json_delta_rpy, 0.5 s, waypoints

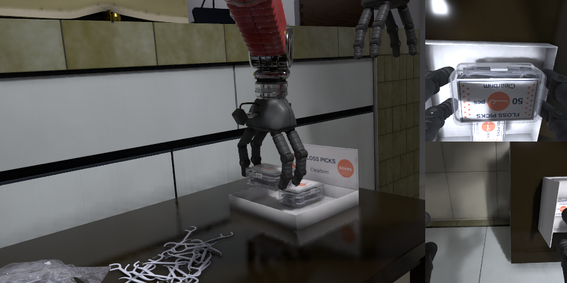R 511 13 295, 0 0 -100, 0 100 0, 126, tips 18 -74 147, 18 74 147, -18 74 147, -18 -74 147. L 584 299 76, 9 0 -100, 100 2 9, 82, tips 18 50 147, 18 -48 147, -18 -48 147, -18 49 147. Camera 61 794 260, 81 -57 -15, -58 -81 -8

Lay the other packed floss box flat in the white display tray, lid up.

{"right": {"position": {"x": 0.6, "y": -0.8, "z": 0.1}, "rotation": {"roll": 0.0, "pitch": -0.1, "yaw": 0.0}}, "left": {"position": {"x": -5.7, "y": -1.4, "z": -0.8}, "rotation": {"roll": 0.0, "pitch": 0.2, "yaw": -0.1}, "grip": 0.53, "thumb": {"thumb_x": 0.0, "thumb_y": -7.4, "thumb_z": 0.4}, "index": {"index_x": 0.0, "index_y": 16.3, "index_z": -0.6}, "middle": {"middle_x": 0.0, "middle_y": 16.5, "middle_z": -0.6}, "ring": {"ring_x": 0.0, "ring_y": -20.7, "ring_z": -1.1}}}
